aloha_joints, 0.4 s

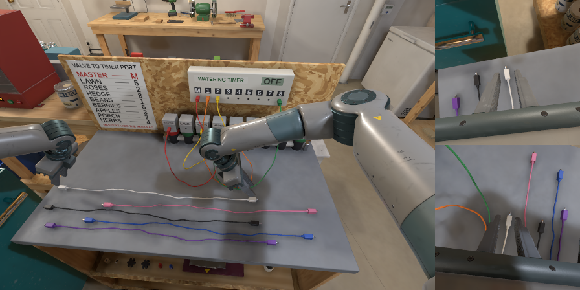R joints 87 8 -111 98 -99 99 -3, 537 -81 70, 5 -50 -87, -100 -9 0, 30. L joints 89 69 -114 100 59 -82 127, 535 625 69, 2 49 -87, 100 -5 -1, 30. Torso joints 801. Base. Head 4 44. Camera 138 9 670, 71 5 -70, 7 -100 0
[1.555, 1.207, -1.995, 1.745, 1.032, -1.431, 2.214, 0.24, 1.511, 0.140, -1.937, 1.712, -1.726, 1.731, -0.056, 0.23, 0.801, 0.000, 0.000, 0.000, 0.069, 0.769]

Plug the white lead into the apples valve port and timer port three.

[1.534, 1.206, -1.995, 1.714, 1.030, -1.415, 2.225, 0.24, 1.493, 0.151, -1.943, 1.712, -1.726, 1.726, -0.022, 0.23, 0.801, 0.000, 0.000, 0.000, 0.068, 0.769]
